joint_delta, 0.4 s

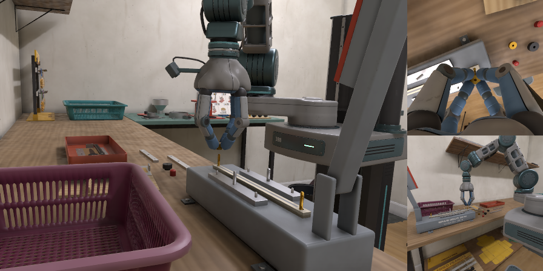R joints 45 -83 22 103 0 55 -156, 482 124 120, 0 0 -100, -97 -25 0, 13, tips 0 -16 157, 16 0 157, 0 16 157, -16 0 157. Torso joints 533. Camera 871 663 230, -54 -83 -15, -84 54 3

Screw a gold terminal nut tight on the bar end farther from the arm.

R501499503504497491502487t500511495i483500491m500482491r517500491
